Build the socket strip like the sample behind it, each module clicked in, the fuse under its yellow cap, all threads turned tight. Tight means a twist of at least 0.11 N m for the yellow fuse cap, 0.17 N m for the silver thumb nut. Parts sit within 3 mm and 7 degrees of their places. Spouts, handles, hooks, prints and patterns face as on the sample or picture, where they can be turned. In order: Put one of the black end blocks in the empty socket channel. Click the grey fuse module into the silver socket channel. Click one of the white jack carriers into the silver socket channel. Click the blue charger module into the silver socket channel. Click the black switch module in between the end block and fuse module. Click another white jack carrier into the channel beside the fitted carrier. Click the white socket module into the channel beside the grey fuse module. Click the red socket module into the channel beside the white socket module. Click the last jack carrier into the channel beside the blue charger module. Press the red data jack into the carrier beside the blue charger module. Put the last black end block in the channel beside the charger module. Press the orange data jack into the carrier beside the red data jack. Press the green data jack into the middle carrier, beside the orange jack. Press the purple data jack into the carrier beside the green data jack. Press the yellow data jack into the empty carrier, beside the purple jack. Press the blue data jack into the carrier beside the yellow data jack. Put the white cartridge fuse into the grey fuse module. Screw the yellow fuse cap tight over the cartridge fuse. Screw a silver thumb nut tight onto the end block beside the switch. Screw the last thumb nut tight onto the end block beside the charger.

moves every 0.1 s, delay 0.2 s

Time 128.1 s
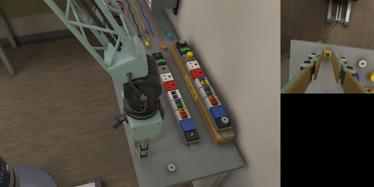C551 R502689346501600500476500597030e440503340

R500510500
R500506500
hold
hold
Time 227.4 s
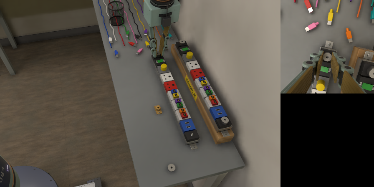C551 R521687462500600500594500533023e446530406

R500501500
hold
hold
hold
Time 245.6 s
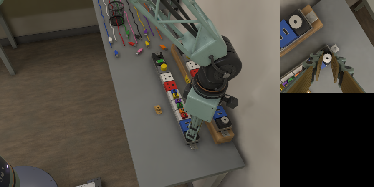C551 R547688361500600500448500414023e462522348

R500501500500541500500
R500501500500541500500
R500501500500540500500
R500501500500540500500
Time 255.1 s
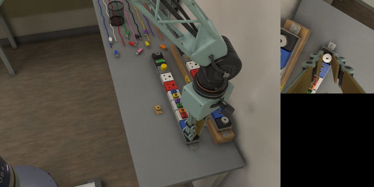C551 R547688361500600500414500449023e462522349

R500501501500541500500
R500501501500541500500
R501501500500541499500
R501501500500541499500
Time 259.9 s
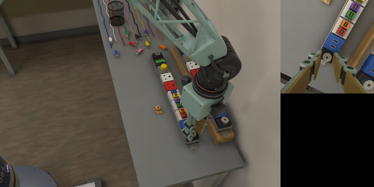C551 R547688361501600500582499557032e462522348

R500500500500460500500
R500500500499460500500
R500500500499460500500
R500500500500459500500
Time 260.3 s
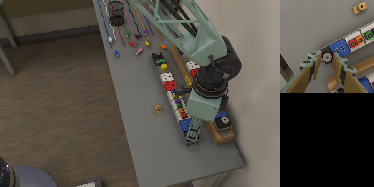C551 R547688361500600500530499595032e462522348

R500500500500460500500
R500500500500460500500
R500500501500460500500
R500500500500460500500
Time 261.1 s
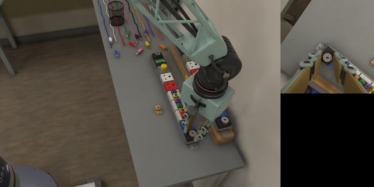C551 R547688361500600500424500565032e462522348

R500500499500461500500
R500500500500469500500
R500500501500477500500
R500500500500488500500
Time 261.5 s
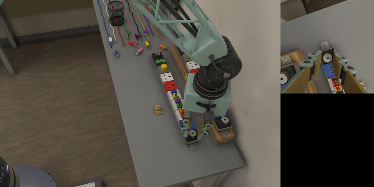C551 R547688361500600500401500514032e462522348

hold
hold
R500500500500500500486
hold
hold
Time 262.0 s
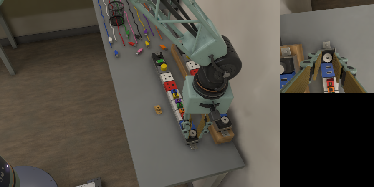C551 R547688361500600500400500499032e462522349

hold
hold
hold
hold
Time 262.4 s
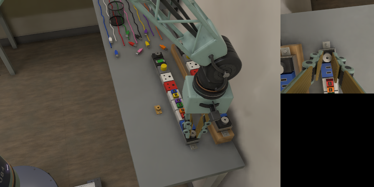C551 R547688361500600500400500499024e462522349

R501500500500500500490
hold
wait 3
R501500500500508499500
R501501500500517499500
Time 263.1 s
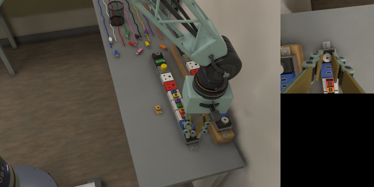C551 R547688361500600500400500499023e462522349

R501501500500527500500
R501501500500534500500
R501501500500538499500
R501501500500539500500
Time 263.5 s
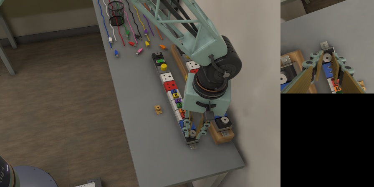C551 R547688361500600500404500526023e462522349

R501501500500539500500
R501501500500539499500
R501501500500539499500
R501501500500539499500
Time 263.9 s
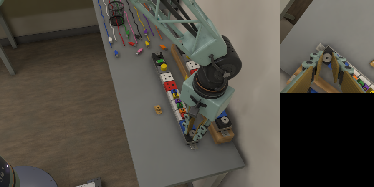C551 R547688361500600500432500573023e462522349

R501501500500539499500
R501501500500538499500
R501500500500539499500
R501500500500539499500
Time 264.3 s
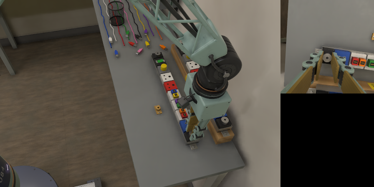C551 R547688361500600500481500598023e462522349

R501500500500539499500
R501500500500539500500
R501500500500539500500
R501500500500539499500
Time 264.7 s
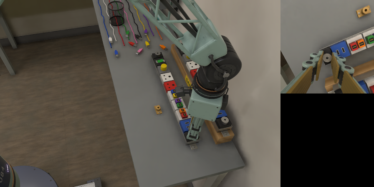C551 R547688361500600500535500594023e462522349

R501500500500538499500
R501500500500539499500
R501500500501540500500
R501500500501541500500
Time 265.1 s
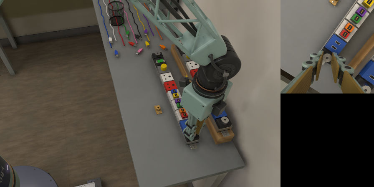C551 R547688361500600500578500562023e462522349

R500500500500541500500
R500500501500539500500
R500500501500533499500
R501500501501526499500
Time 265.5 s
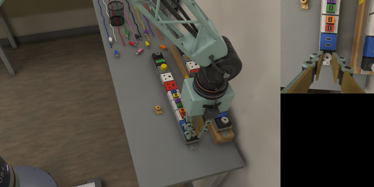C551 R547688361500600500599500512023e462522348

R501500500500516500500
R501500500500507500500
hold
hold
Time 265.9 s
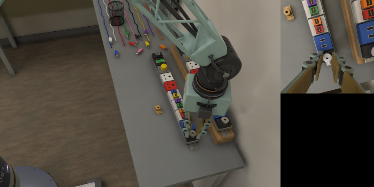C551 R547688361500600500599500484023e462522349

R501500500500502499510
hold
hold
R500500500500501500500
R499500500
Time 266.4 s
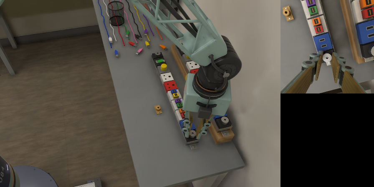C551 R547688361500600500599500483030e462522349

hold
hold
hold
R500496500
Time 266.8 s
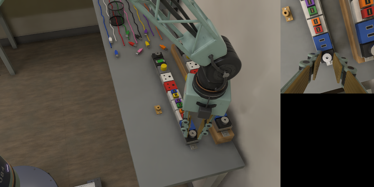C551 R547688361500600500598500482034e462522349

R497489500500500500536
R486476501
R473464502
R459456503
R450457503
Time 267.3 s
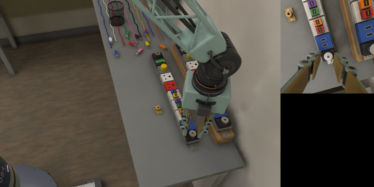C551 R545684361500600500598500482043e459519348

R445468503
R444480503
R444492503
R443498503
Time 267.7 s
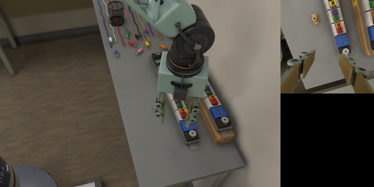C551 R526667363503600500598497482070e438503347

R444501504
R445502504
R447502503
R451502502
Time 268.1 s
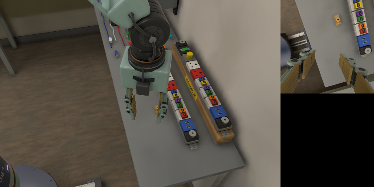C551 R503665364503600500598497482070e422494347

R464501502
R479501501
R492501500
hold
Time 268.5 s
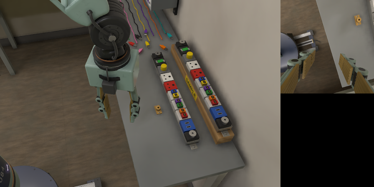C551 R484666365503600500598497482070e411488347

hold
hold
hold
hold
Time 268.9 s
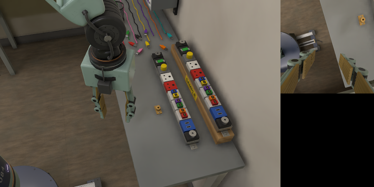C551 R482666365501600500598499482070e410488347

hold
hold
hold
hold
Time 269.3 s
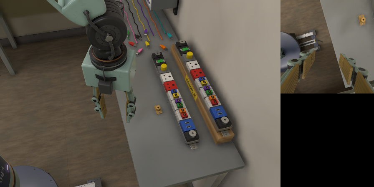C551 R482666365500600500598500482070e411488347

hold
hold
hold
hold
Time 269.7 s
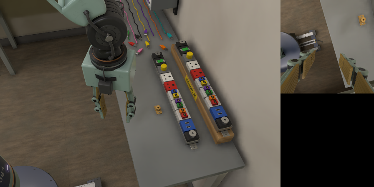C551 R482666365500600500598500482070e411488347

done
